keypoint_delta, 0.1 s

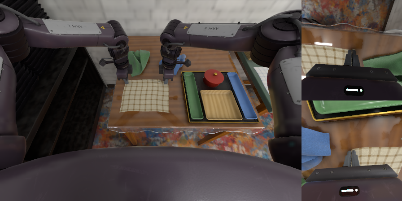R 86 536 432, 0 100 0, -1 0 -100, 3. L -137 536 435, 0 100 0, 1 0 100, 2. Base. Head 0 60. Camera 1249, 0 87 50, 100 0 0

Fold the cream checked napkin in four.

R499495499501500504501500495 L499495499500500504500500495 B500500500
